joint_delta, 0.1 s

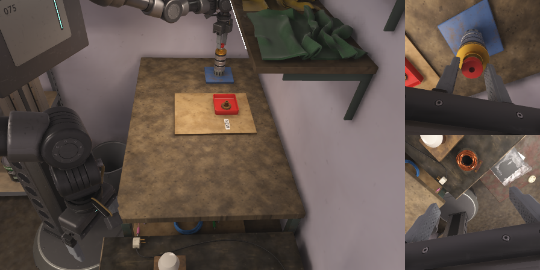R joints 102 41 -116 97 -71 7 145, 538 -333 285, 0 0 -100, 0 -100 0, 110. L joints 35 51 49 32 -36 -92 -41, 378 818 188, 0 0 -100, 18 98 0, 40. Torso joints 944. Base. Camera 880 -578 929, -28 68 -68, 91 42 4

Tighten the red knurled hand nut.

L492473505549628472688500 B500500500
